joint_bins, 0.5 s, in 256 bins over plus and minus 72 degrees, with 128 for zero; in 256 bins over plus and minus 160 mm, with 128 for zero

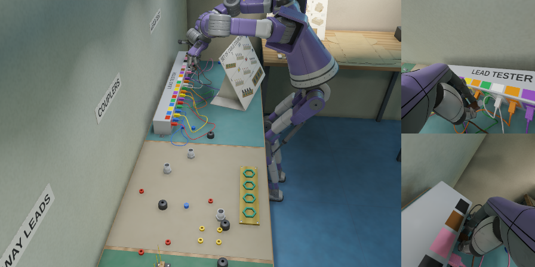R joints 113 5 -116 63 75 -94 141, 578 -94 51, 0 0 -100, 17 -99 0, 9, tips 17 35 125, 21 60 126, 4 56 123, -10 40 66. L joints 131 38 -117 116 68 -97 138, 489 194 157, 1 1 -100, -50 -87 -1, 8, tips 14 -35 125, 24 -58 126, 6 -59 126, -10 -43 55. Torso joints 430. Base. Camera 3 1767 966, 22 -77 -60, -96 -27 -1

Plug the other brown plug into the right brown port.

128 128 128 128 128 128 128 0 130 136 125 128 120 127 128 124 126 128 128 128 128 128 128 128 128 128 128 0 128 128 128 128 128 128 128 128 128 128 128 128 128 128 128 128
